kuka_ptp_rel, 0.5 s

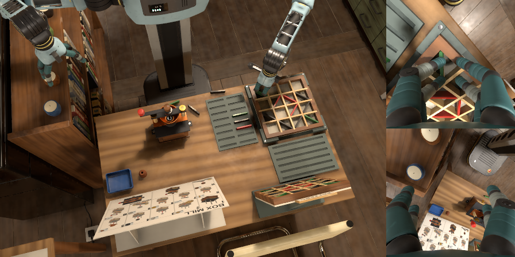R joints 97 102 -65 129 -70 115 91, 285 -394 353, 0 0 -100, -50 87 0, 112, tips 19 -66 131, 19 66 131, -19 66 131, -19 -66 131. L joints 67 79 -98 117 70 -65 -2, 362 334 36, 0 0 -100, -71 71 0, 16, tips 19 16 131, 19 -16 131, -19 -16 131, -19 16 131. Torso joints 750. Base. Camera 930 -83 1232, -35 6 -93, 22 97 -2

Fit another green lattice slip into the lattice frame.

R: PTP_REL {A1 0.01, A2 0.17, A3 -0.03, A4 0.01, A5 -0.01, A6 -0.04, A7 -0.17}
L: PTP_REL {A1 2.69, A2 -4.83, A3 3.56, A4 0.35, A5 2.65, A6 -6.34, A7 13.20}
L: GRIP(16.2)
L: SET_thumb({thumb_x -0.1, thumb_y -0.4, thumb_z -0.3})
L: SET_index({index_x 0.0, index_y 0.8, index_z -1.0})
L: SET_middle({middle_x 0.0, middle_y 1.3, middle_z 0.0})
